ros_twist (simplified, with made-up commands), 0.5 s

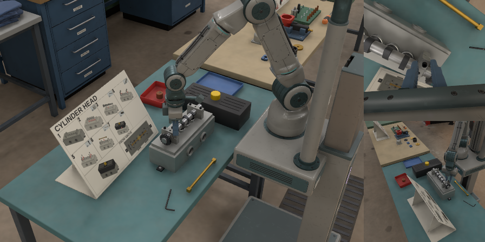R 386 285 156, 0 0 -100, -57 83 0, 22. Camera -290 1296 1144, 43 -66 -61, -84 -54 0

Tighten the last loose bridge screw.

twist: {linear: {x: -0.001, y: 0.001, z: -0.001}, angular: {x: 0.01, y: -0.01, z: -0.85}}
gripper: {position: 0.000}
